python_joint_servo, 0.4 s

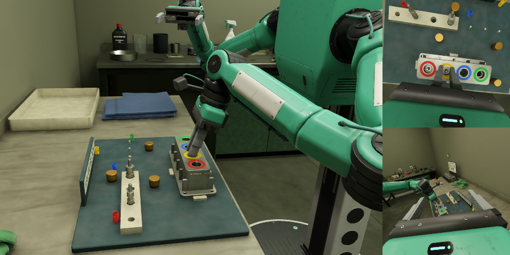R joints 45 49 -27 130 -86 45 -10, 496 -92 362, 32 94 -13, 95 -32 1, 110. L joints 50 55 -56 131 -125 95 63, 496 240 90, 34 -1 -94, -3 -100 -1, 17. Torso joints 610. Camera 624 942 424, -16 -92 -36, -99 16 3
right.servo_j([0.789, 0.850, -0.473, 2.275, -1.499, 0.783, -0.177])
right.gripper.move(0.110)
left.servo_j([0.881, 0.955, -0.976, 2.286, -2.183, 1.666, 1.093])
left.gripper.move(0.017)
torso.move(0.610)

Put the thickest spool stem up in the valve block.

left.servo_j([0.908, 0.948, -0.961, 2.289, -2.152, 1.695, 1.096])
